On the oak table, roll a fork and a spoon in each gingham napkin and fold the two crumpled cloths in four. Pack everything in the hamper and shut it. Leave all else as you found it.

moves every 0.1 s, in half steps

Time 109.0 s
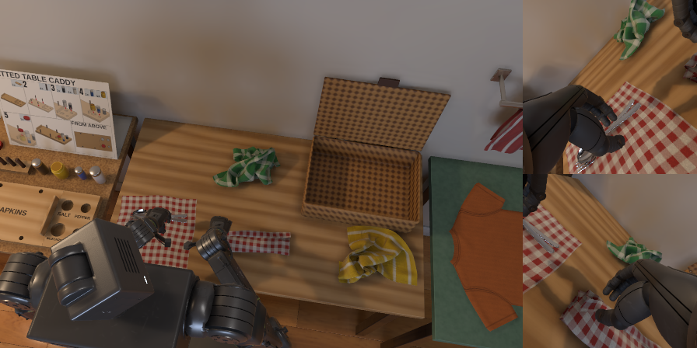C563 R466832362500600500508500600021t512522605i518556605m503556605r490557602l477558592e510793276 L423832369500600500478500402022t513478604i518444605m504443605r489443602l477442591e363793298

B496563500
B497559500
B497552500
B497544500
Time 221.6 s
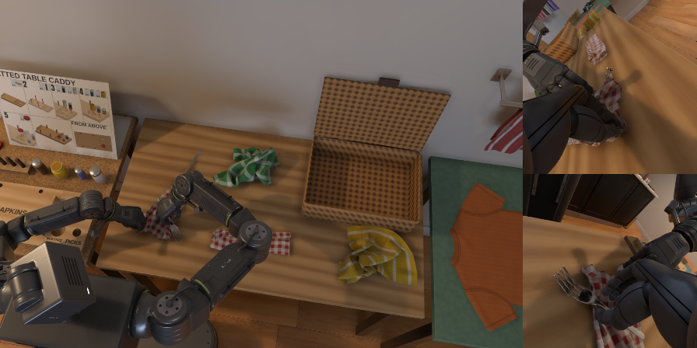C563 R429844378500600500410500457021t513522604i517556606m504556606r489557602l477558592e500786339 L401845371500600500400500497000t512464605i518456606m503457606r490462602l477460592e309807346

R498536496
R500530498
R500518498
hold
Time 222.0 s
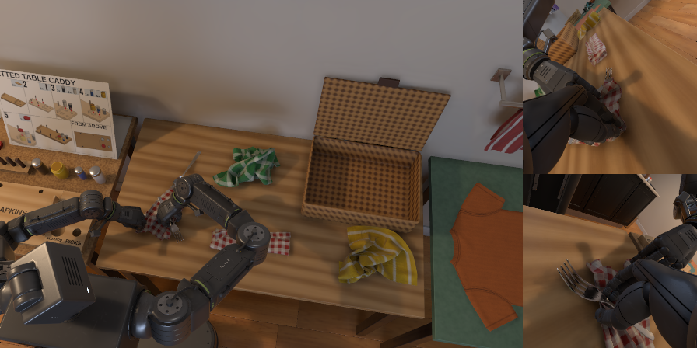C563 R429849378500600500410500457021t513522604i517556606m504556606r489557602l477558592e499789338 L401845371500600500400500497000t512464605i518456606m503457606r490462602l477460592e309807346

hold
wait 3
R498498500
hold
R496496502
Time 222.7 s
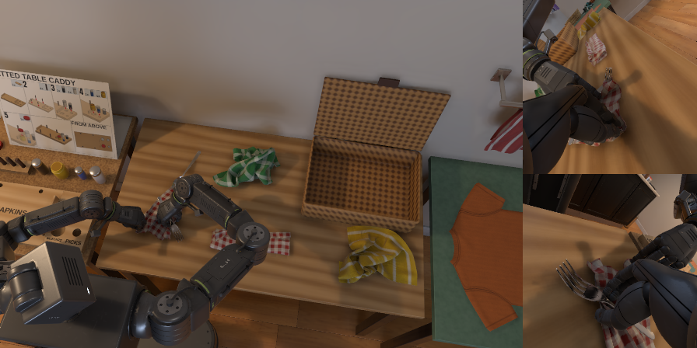C563 R429849378500600500410500457021t513522604i517556606m504556606r489557602l477558592e499789338 L401845371500600500400500497000t512464605i518456606m503457606r490462602l477460592e309807346

R496496502
R496496502
R496496500
hold
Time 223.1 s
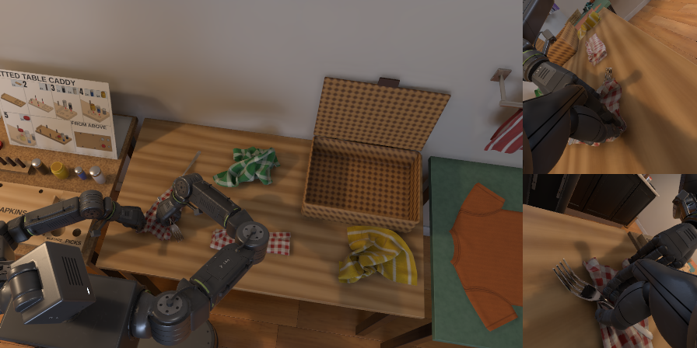C563 R429848378500600500410500457021t513522604i517556606m504556606r489557602l477558592e498789339 L401845371500600500400500497000t512464605i518456606m503457606r490462602l477460592e309807346

hold
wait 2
Rt500503500i500496500m500496500r500497500l500497500
Rt500505500i500494500m500494500r500495500l500495500
Ri500494500r500495500l500495500
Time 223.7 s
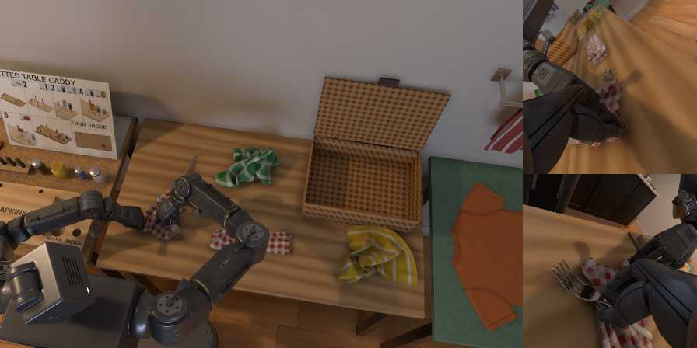C563 R428848378500600500410500457014t513525604i517552606m504552606r489554602l477555592e498789339 L401845371500600500400500497000t512464605i518456606m503457606r490462602l477460592e309807346

Rt500504500i500494500m500494500r500495500l500495500
Rt500504500i500494500m500494500r500495500l500495500
Rt500504500i500493499m500494499r500495500l500495500
Rt500504500i500493499m500494499r500495500l500494500
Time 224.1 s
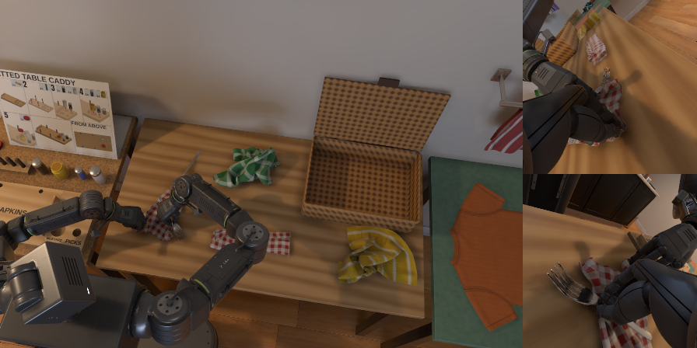C563 R428848378500600500410500457005t513528605i517546606m504546606r489548602l477549592e498789339 L401845371500600500400500497000t512464605i518456606m503457606r490462602l477460592e309807346

Rt500502499i500497499m500498499r500493500l500493500
Rt501514495i500491497m500495498r500491500l500492500
Rt503526489i499486494m500492496
Ri499486494r501495498
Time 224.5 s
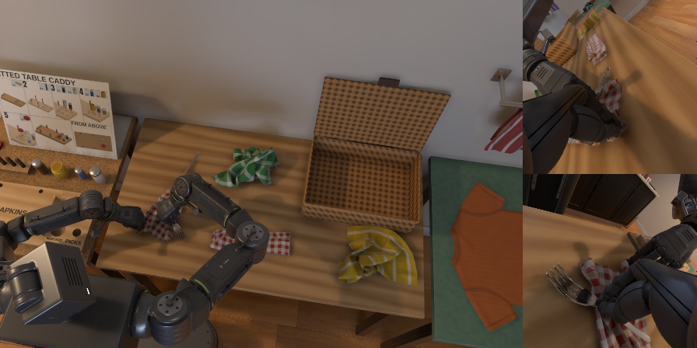C563 R428848378500600500410500456000t512534603i518541605m503543605r489540603l477541592e498789339 L401845371500600500400500497000t512464605i518456606m503457606r490462602l477460592e309807346

Rt502515494i499492496m500496498r501495498
Rt502516493i497491496r501497499
Rt502517492m501495497r500499500
Rt502518492i498490496m501494497r501499499
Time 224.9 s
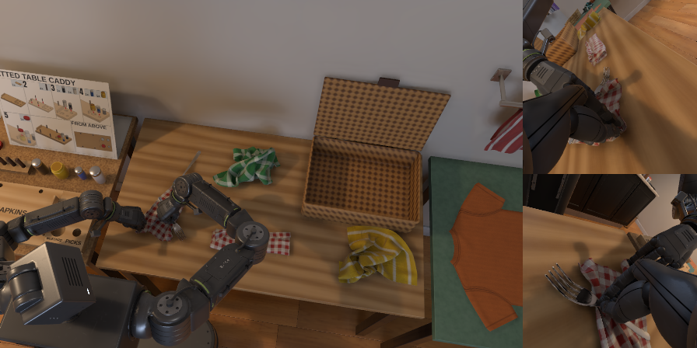C563 R428848378500600500410500457000t512535603i516541605m503544605r490537601l477540592e498789339 L401845371500600500400500497000t512464605i518456606m503457606r490462602l477460592e309807346

Rt503519491i500489495m501493497r500499499
hold
Rt503521490i497488495m501493497
Rt503522489i496488494m501492496
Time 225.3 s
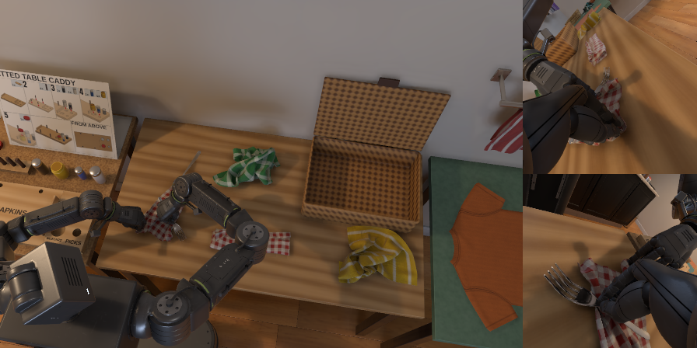C563 R428847378500600500410500457000t511535603i517540605m504544605r490536600l477540592e498789339 L401845371500600500400500497000t512464605i518456606m503457606r490462602l477460592e309807346

Rt504523488i497487494
R500504500t505524488i499486493m500491496
Rt504525487r501499500
Rt504526487i497486493m500490496
Rm500490495
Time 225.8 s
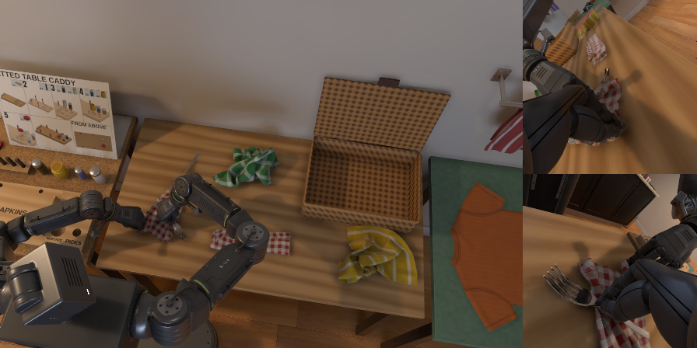C563 R428847378500600500410500457000t512536603i518540605m504543606r491535600l477540592e498789339 L401845371500600500400500497000t512464605i518456606m503457606r490462602l477460592e309807346

hold
R500502498t505526486i497485492m500489495
R500498500
R502490500
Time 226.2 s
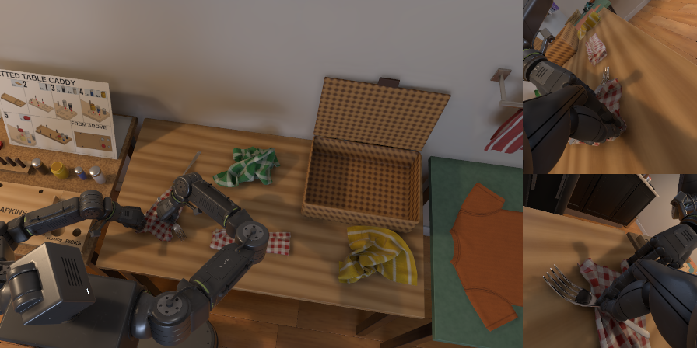C563 R428847378500600500410500457000t511536604i518539604m501544607r491535600l477540592e498789339 L401845371500600500400500497000t512464605i518456606m503457606r490462602l477460592e309807346

R502484500
R502478500t505527485i497485492m504487493
R502476500t505522489i498488494m504488494r499501500
R502474500t505514494i498491496m503492496
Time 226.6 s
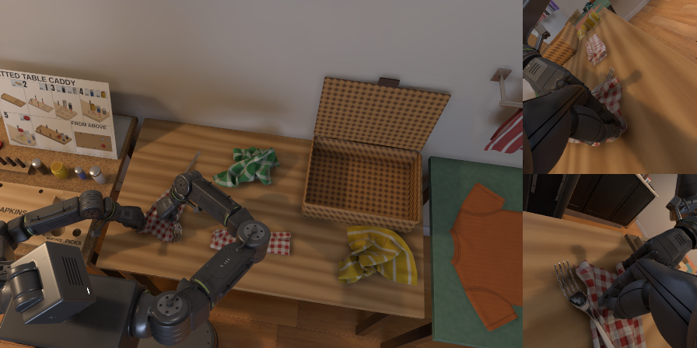C563 R429844379500600500410500457000t511542601i518537604m504542606r490535600l477540592e499787339 L401845371500600500400500497000t512464605i518456606m503457606r490462602l477460592e309807346

R502474500t503504499i499499499m502497497r499506501l500503500
R500474500t503510496i499496498m499495496r500505501l500504500
R500476500t503507497i499497499m499496497r500504501
R500480500t505520488i499489494m500491495r500499500
